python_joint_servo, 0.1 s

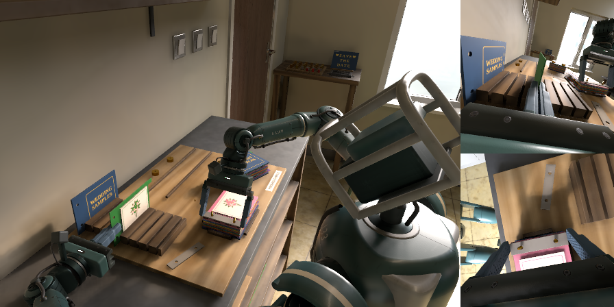R joints 112 18 -97 94 -53 70 -40, 399 59 63, -14 39 -91, 93 36 1, 105. L joints 98 66 -117 78 21 62 -113, 552 283 65, 36 -93 5, -93 -36 -1, 1. Torso joints 220. Base. Camera -79 580 625, 59 -66 -47, -73 -68 4
right.servo_j([1.961, 0.317, -1.685, 1.633, -0.934, 1.215, -0.695])
right.gripper.move(0.105)
left.servo_j([1.716, 1.153, -2.043, 1.359, 0.369, 1.076, -1.970])
left.gripper.move(0.001)
torso.move(0.220)
base.move(0.000, 0.000, 0.000)

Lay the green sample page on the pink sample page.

right.gripper.move(0.110)
left.servo_j([1.751, 1.165, -2.035, 1.374, 0.347, 1.062, -1.927])
left.gripper.move(0.000)
